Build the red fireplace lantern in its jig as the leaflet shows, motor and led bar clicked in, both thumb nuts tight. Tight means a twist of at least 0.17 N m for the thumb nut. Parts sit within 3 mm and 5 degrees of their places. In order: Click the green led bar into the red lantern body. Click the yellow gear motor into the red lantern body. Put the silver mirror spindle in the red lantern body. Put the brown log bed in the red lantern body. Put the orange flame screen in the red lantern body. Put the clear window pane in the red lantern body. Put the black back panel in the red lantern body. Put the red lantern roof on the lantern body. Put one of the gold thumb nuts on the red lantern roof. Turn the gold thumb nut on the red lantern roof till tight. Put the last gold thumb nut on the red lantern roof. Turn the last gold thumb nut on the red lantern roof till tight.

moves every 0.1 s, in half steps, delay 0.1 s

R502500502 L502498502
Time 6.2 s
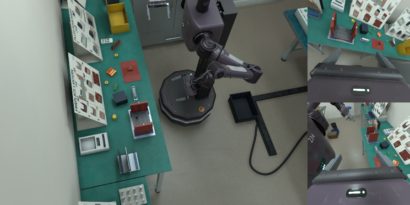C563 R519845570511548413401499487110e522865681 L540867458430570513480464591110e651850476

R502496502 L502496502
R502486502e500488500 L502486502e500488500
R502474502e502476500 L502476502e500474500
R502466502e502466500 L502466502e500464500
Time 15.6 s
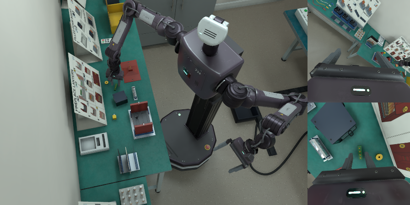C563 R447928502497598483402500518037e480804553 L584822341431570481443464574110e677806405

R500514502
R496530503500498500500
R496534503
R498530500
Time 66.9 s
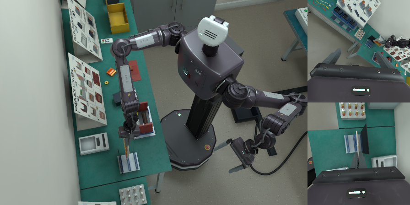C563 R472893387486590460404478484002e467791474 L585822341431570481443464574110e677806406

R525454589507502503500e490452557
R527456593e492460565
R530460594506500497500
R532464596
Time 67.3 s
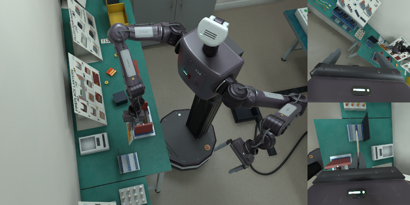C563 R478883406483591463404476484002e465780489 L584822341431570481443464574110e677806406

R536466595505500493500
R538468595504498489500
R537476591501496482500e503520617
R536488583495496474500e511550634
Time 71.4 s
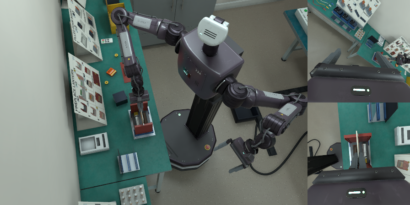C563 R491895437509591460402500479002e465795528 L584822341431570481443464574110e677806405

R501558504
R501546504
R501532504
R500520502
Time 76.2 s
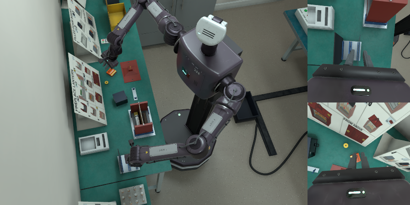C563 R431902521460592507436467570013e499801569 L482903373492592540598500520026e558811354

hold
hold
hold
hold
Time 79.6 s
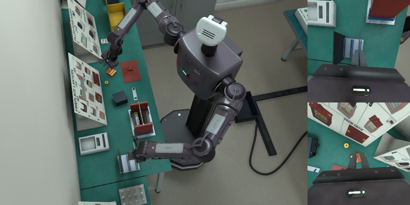C563 R431902520460592507436467570013e499801569 L484904375481595523596514523002e563807350

L512418553471496522500
L514422556477496518500
L515424560486498513500
L520430565497500507500
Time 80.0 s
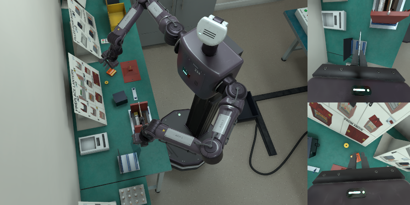C563 R431902520460592507436467570013e499800569 L486886387465594503592534521002e570798345

L524440575
L528452584506502499500
L529464592513502495500
L532478598517504491500
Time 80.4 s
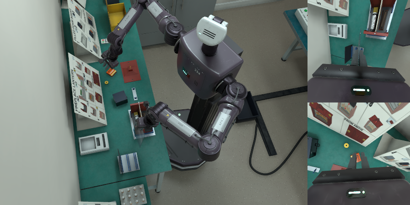C563 R431902520460592507436467570013e499800569 L491874404464593506592534522002e566793347

L535494599523506483500
L535506601533506478500
L533512593534508475500
L532514584530508476500
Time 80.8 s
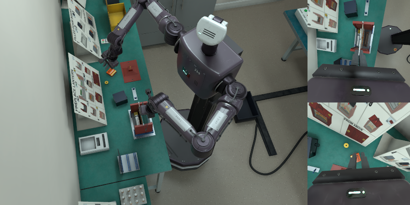C563 R431902520460592507436467570013e499800569 L498873427478594526596516523002e560796351

L526514564523506482500
L518512543516504487500
L510504523
L507500507
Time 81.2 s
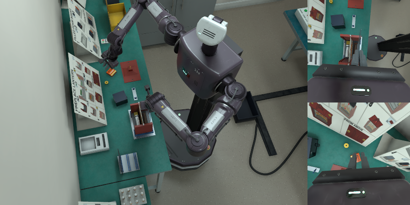C563 R431902520460592507436467570013e499800569 L502877439492591540598500520002e556802354

hold
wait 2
L502498500
hold
hold
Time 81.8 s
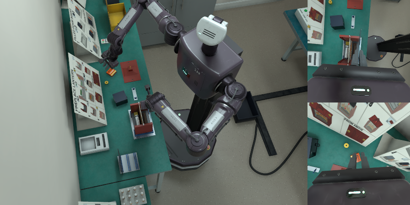C563 R431902520460592507436467570013e499800569 L503877440491591540598500520002e555803355

L503508504493500497500
L503516506489498496500
L503518504489498498500
L504514501
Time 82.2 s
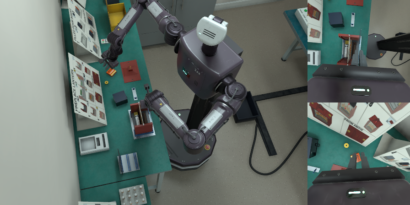C563 R431902520460592507436467570013e499800569 L503879441493593536598499521002e552802357

L504508499
L504506499
L502502502
L503500504
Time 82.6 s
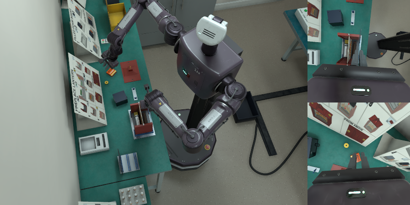C563 R431902520460592507436467570013e499800569 L503881441493594534598500521002e551803358

L503500504502500502500
L502502502504500501500
L503504495509500502500
L505506493513500504500
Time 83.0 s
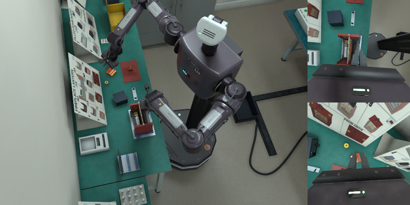C563 R431902520460592507436467570013e499800569 L502882441493593536598500521002e552804358

L505508493
L506508497
hold
hold
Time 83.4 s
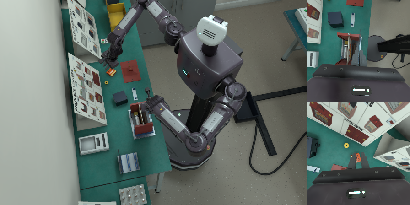C563 R431902520460592507436467570013e499800569 L503884440491591540598500521002e555806355

hold
hold
hold
hold
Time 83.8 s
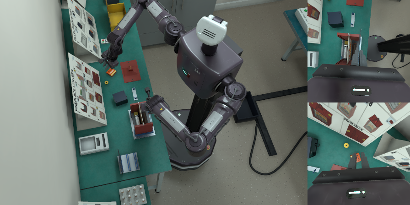C563 R431902520460592507436467570013e499800569 L503884440491591540598500521002e555806355

L502498500
hold
L502500498
hold
hold
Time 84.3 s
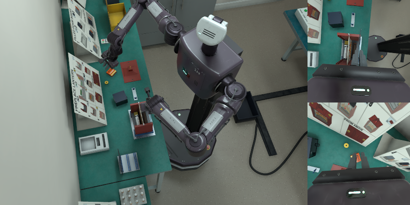C563 R431902520460592507436467570013e499800569 L503884440491591540598500521002e555806355

L504498499
L504510499
L504532499
L502552500
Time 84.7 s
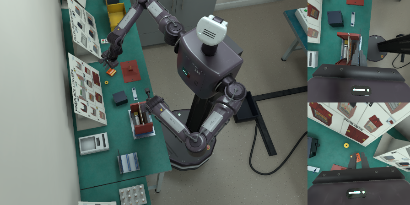C563 R431902520460592507436467570013e499800569 L503886439491591540598500521002e555807355

L502560500
L504562499
L504562499
L504552499
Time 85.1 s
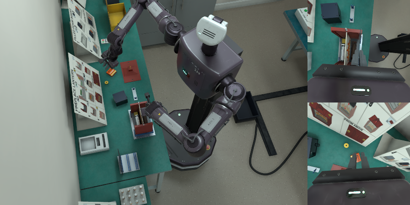C563 R431902520460592507436467570013e499800569 L503900439492591540598500521002e555813357

L504538499
L504526499
L502518500
L502510500
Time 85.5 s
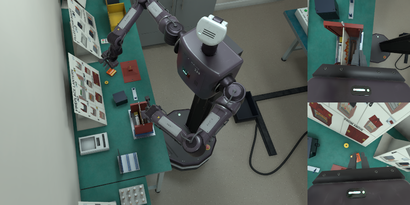C563 R431902520460592507436467570013e499800569 L503908440491591540598500521002e555818359

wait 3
L504500499500500500514
L504500499500500500511
hold
hold
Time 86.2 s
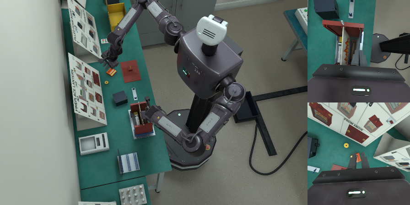C563 R431902520460592507436467570013e499800569 L503909440491591540598500521004e555819359

L502498500
hold
hold
hold
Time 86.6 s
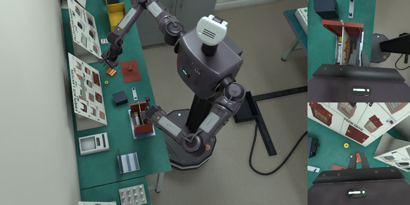C563 R431902520460592507436467570013e499800569 L503909440491591540598500521013e555819359

hold
R509498472498496498513 L504476499
R514498443497490496500 L504454497498498502500
R517500417499484496500 L505446481485482509500
R520500399497480494500 L509450460470466514500
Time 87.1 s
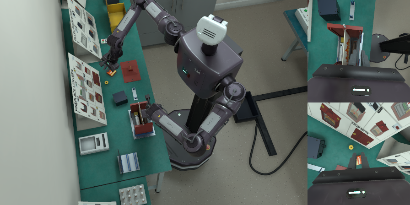C563 R433902512462592504432469567013e496800567 L503903439489592538597502524013e556816358

R523498392495480497500 L520464431468460516500
R523500394496480501500 L530478409471458518500e529472472
R523500394494478501500 L538492397476458515500e542478466
R523498392494478501500 L541502393482460511500e553486466
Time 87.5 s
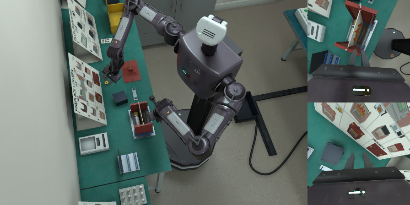C563 R437902488463593495422472556026e483800556 L507896422470595510584522550013e560809352

R521498392494478503500 L542506395487462508500
R521500392494480503500 L542506397493462505500
R521500394494480501500e455500423 L544506398498462502500
R521498394496478501500 L544506398500462500500
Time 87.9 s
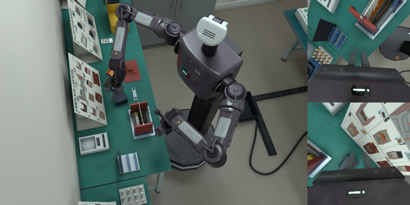C563 R441903464464592485414473544026e472800542 L516897399465593493564530570013e575807344

R521496394496478501500 L546506398500462500500
R523500394496480501500 L547506400502462500500
R523500394496480501500 L547506400502462500500
R523498394496480501500 L544506398500462500500e577486496
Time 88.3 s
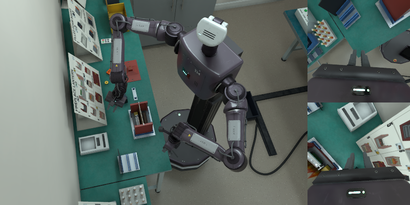C563 R445903440466591477408474530026e464801524 L526898376468593484541529587013e596806338

R522500396496480501500 L545506400502462500500e569484501
R522500396496478501500 L545504400502464500500
R522500398496478499500 L545504400502464500500
R522498398497480496500 L543504403500462502500
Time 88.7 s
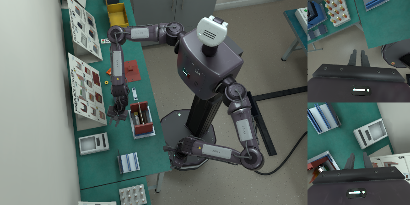C563 R450903416471591470405474515026e461803505 L535900353474594477514527595013e614803339

R524498396497478492500e511508415 L542504407499464504500
R526500398497476486500e517506414 L537504416497468507500
R526500398497476482500 L529502436495476507500
R526500400496478480500 L519500458495484505500
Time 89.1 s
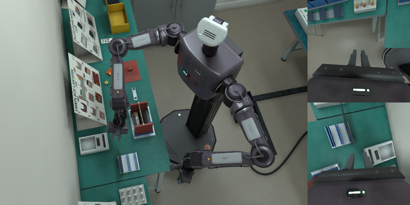C563 R455904392484592464402482499026e464805487 L544901332478593470488528595013e625802341

R524500408496478480500 L509498482
R521498417496478480500 L504498497
R517498438497484484500
R513498461496490491500
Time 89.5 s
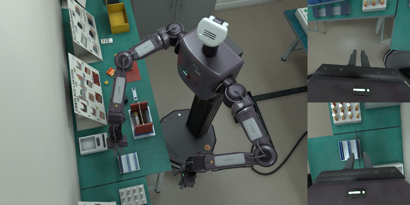C563 R460904371504592461402497482026e471808468 L546902328478592467483529594013e628802342

R507496482497496494500
hold
hold
hold
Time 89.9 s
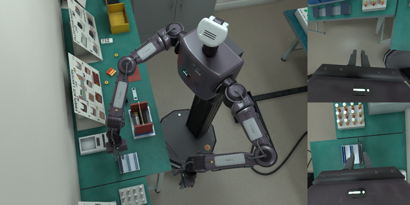C563 R461904367509591460402501479026e475810462 L546901328478592467483529594013e628802342

hold
hold
hold
L501498504500498500500
R499498508 L497496507
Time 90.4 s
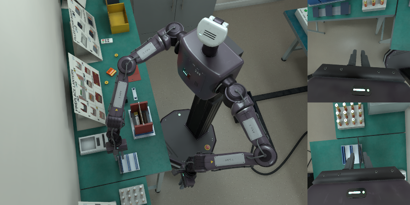C563 R461904367509591460402500480026e475810462 L546902328478592467483529594013e628802342

L497496507500500500500
hold
hold
R499514506
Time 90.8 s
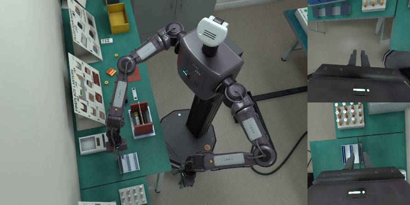C563 R461904368509591460402500480026e475810463 L545901329478592467483529594013e628802342

R497528507
R499534506
R501532504
R501530506
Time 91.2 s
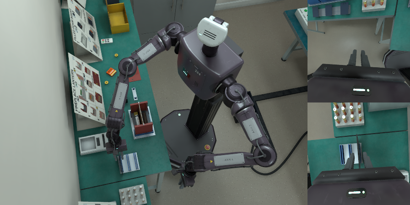C563 R460909368509591460402500480026e476813461 L545901329478592467483529594013e628802342

R501522504
R503512504
hold
hold
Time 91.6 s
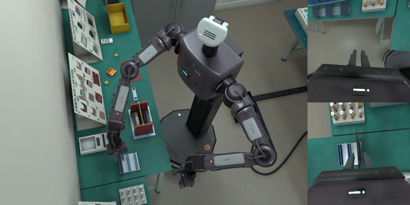C563 R460915368509591460402501480026e478816460 L545901329478592467483529594013e628802342

R501498506500500502474
hold
hold
hold
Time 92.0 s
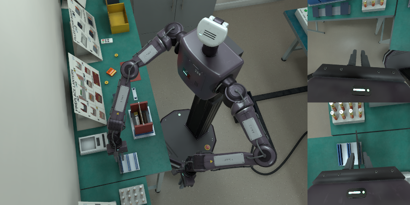C563 R460915368508592461402500480026e478816460 L545901329478592467483529594013e628802342

hold
hold
hold
hold
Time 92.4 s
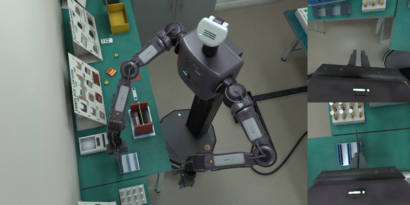C563 R460915368508592461402500480002e478816460 L545901329478592467483529594013e628802342

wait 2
R501478504
R501460508498500502500
R502450524499504514500e466474539
R504446542499506529500e458474559 L501498504
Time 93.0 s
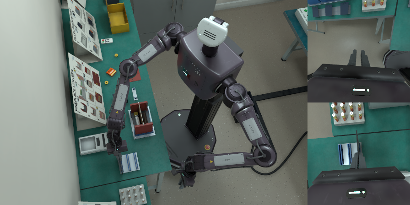C563 R461911369508592460402499479002e476814462 L545901328478592468483529594013e628802342

R509440559498506531500
R513438571498506525500
R518440578503504518500
R521444582506502511500
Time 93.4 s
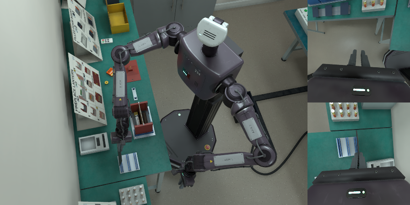C563 R462898380486590459404478485002e466806478 L545901329478592467483529594013e628802342

R524450585507500505500
R525456589506500501500
R527462593506500497500
R528468595507500493500
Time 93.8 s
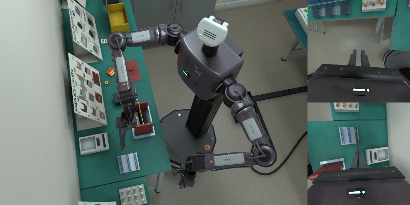C563 R467887399480591463405473485002e462798493 L545901328478592468483529594013e628802342

R530472594503498485500
R534476595500496478500
R533480592497494474500
R532484584495494472500e523498602
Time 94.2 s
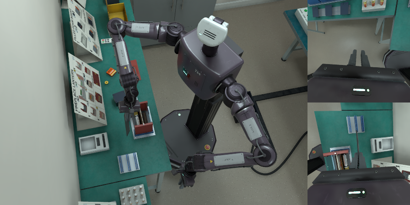C563 R473880419489593464403482483002e462795513 L545901329478592468483529594013e628802342

R526488566496494476500
R521492547497496482500
R513496526498498488500
hold
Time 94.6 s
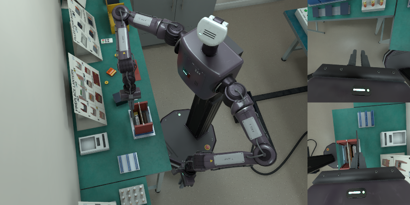C563 R479877434506592461402498480002e467795533 L545901329478592467483529594013e628802342

hold
hold
hold
hold
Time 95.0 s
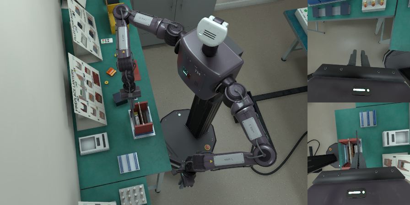C563 R479877434508592461402500479002e468796534 L545901329478592467483529594013e627802342

hold
hold
hold
hold
hold
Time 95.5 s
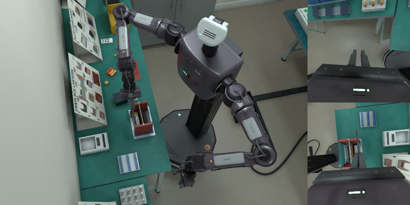C563 R479877435508592461402500479002e468796534 L545901329478592467483529594013e628802342

R500500502
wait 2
R502508498506500501500
R501516496513500502500
R502516498511500502500
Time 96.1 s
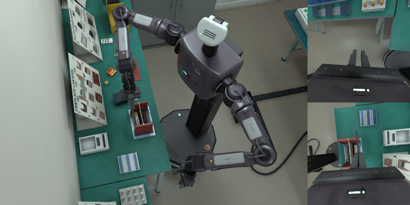C563 R479879434508593464402500479002e467796532 L545901329478592467483529594013e628802342

R502514500
R502510502
R503504504500500502500
R502502502500500502500
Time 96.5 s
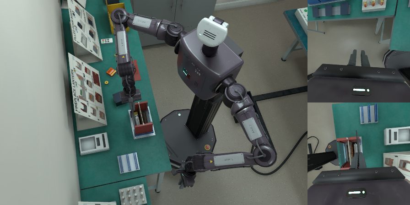C563 R479882433507594467402500479002e465796528 L545901329478592467483529594013e628802342

R502500498
R500500498498500498500
R500502502496500499500
R501504506490500500500
